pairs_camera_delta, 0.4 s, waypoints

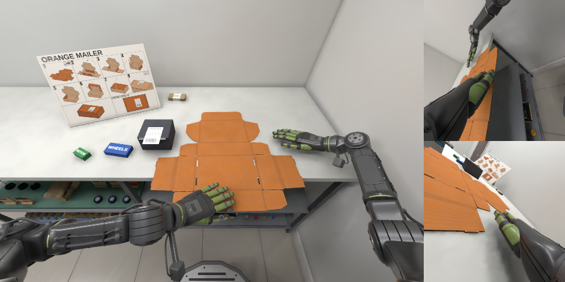R 336 50 728, -27 51 82, -74 -66 16, 29, tips 55 104 74, 27 143 96, 5 153 102, -18 145 97, -39 122 86. L -25 230 531, 3 48 87, -88 42 -20, 29, tips 55 -104 74, 27 -143 97, 5 -153 102, -18 -145 97, -40 -124 84. Base. Head 0 47. Camera 1337, 0 -68 -73

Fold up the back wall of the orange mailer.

R: position x=+5 y=+1 z=+20 rotation rx=+2.0 ry=-2.8 rz=-1.1 grip=+1 thumb thumb_x=+1 thumb_y=+0 thumb_z=+0 index index_x=+0 index_y=-1 index_z=+1 middle middle_x=+0 middle_y=+0 middle_z=+0 ring ring_x=+0 ring_y=+1 ring_z=+0 little little_x=+0 little_y=+1 little_z=-1 | L: position x=+2 y=+23 z=+20 rotation rx=+0.9 ry=+1.9 rz=+1.9 grip=-1 thumb thumb_x=+0 thumb_y=+0 thumb_z=+0 index index_x=+0 index_y=+1 index_z=+1 middle middle_x=-1 middle_y=+0 middle_z=+0 ring ring_x=+0 ring_y=+1 ring_z=+0 little little_x=+0 little_y=+1 little_z=+1 | base forward=+0 left=+0 turn_left=+0.0
